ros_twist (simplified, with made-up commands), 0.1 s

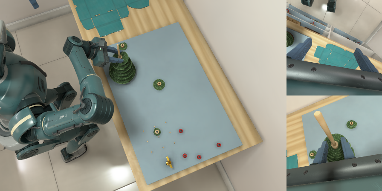R 464 -138 186, 71 -30 -64, -40 -92 0, 34. L 287 209 345, 0 0 -100, 0 100 0, 110. Base. Camera 259 -613 1116, 19 27 -94, 82 -58 0

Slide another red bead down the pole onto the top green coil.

right_twist: {linear: {x: -0.061, y: 0.018, z: 0.031}, angular: {x: 0.00, y: 0.00, z: 0.00}}
right_gripper: {position: 0.034}
left_twist: {linear: {x: 0.000, y: 0.000, z: 0.000}, angular: {x: 0.00, y: 0.00, z: 0.00}}
left_gripper: {position: 0.110}
cmd_vel: {linear: {x: 0.000, y: 0.000}, angular: {z: 0.00}}
